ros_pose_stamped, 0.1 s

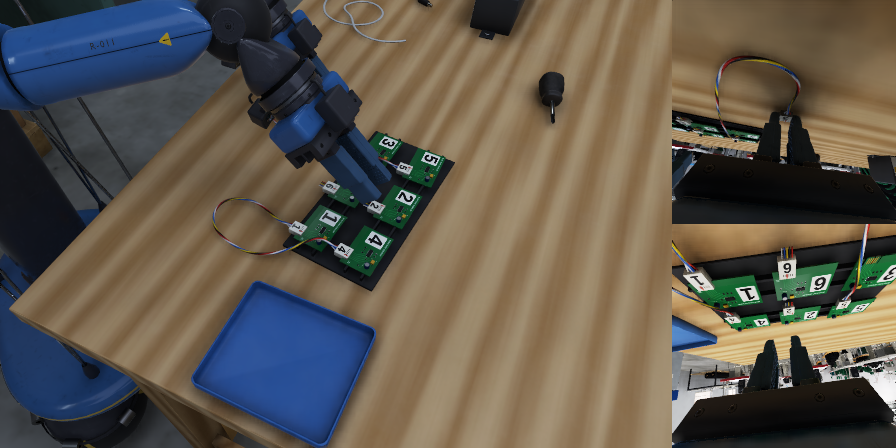R 634 120 72, 70 6 -71, -8 100 0, 20. L 480 278 19, 64 10 -76, -16 99 0, 14. Camera 808 -234 506, -32 52 -79, 85 52 -1
right_pose: {position: {x: 0.6343, y: 0.1203, z: 0.0717}, orientation: {x: -0.037, y: 0.924, z: 0.015, w: 0.379}}
right_gripper: {position: 0.0200}
left_pose: {position: {x: 0.4798, y: 0.2783, z: 0.0187}, orientation: {x: -0.075, y: 0.936, z: 0.028, w: 0.342}}
left_gripper: {position: 0.0143}

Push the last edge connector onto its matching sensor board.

right_pose: {position: {x: 0.6344, y: 0.1204, z: 0.0717}, orientation: {x: -0.037, y: 0.924, z: 0.015, w: 0.379}}
left_pose: {position: {x: 0.4799, y: 0.2783, z: 0.0244}, orientation: {x: -0.083, y: 0.936, z: 0.031, w: 0.342}}
left_gripper: {position: 0.0000}
